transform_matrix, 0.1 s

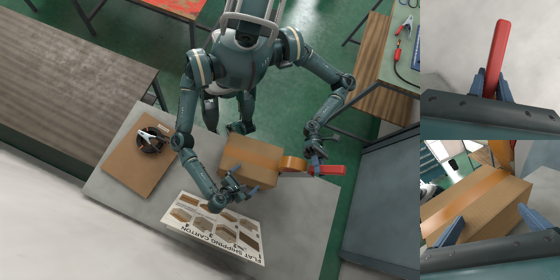R 535 -139 207, -32 81 -50, 93 36 -2, 108. L 612 101 341, 87 -40 27, -49 -66 57, 22. Base. Camera 615 -367 1162, -29 12 -95, 31 95 3
right matrix: -0.166 0.934 -0.317 0.535 0.471 0.357 0.807 -0.139 0.866 -0.015 -0.499 0.207; gripper: 0.108
left matrix: 0.049 -0.485 0.873 0.612 0.632 -0.662 -0.403 0.101 0.774 0.571 0.274 0.341; gripper: 0.022
base: 0.000 0.000 0.000

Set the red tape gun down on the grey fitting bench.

right matrix: -0.184 0.934 -0.306 0.535 0.477 0.357 0.803 -0.139 0.859 0.002 -0.511 0.201
left matrix: 0.075 -0.475 0.877 0.621 0.660 -0.635 -0.401 0.111 0.747 0.609 0.266 0.349; gripper: 0.000
